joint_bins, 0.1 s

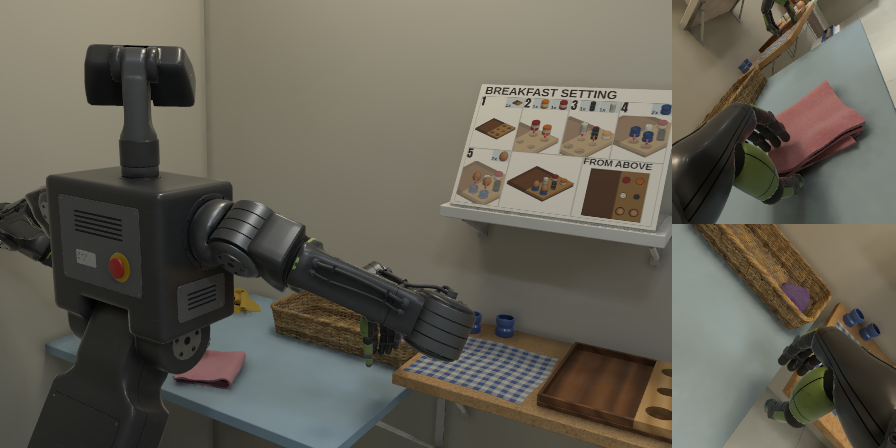R joints 39 66 -59 125 39 -58 46, 422 -233 123, 0 1 -100, 96 28 0, 46, tips 15 17 124, 21 77 126, 4 77 125, -12 77 122, -27 79 109. L joints 17 74 -61 107 146 -22 -103, 336 227 34, 15 -33 -93, -40 84 -36, 44, tips 15 -18 124, 21 -76 125, 4 -77 125, -12 -77 122, -27 -79 109. Torso joints 473. Base. Camera -708 -872 707, 81 53 -23, 55 -83 2

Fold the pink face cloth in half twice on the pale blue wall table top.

128 128 128 128 128 128 128 122 128 128 128 128 128 128 128 128 128 128 128 128 128 128 128 128 128 128 128 128 128 128 117 128 128 128 128 128 128 128 128 128 128 128 128 128 128 128 128 128 128 128
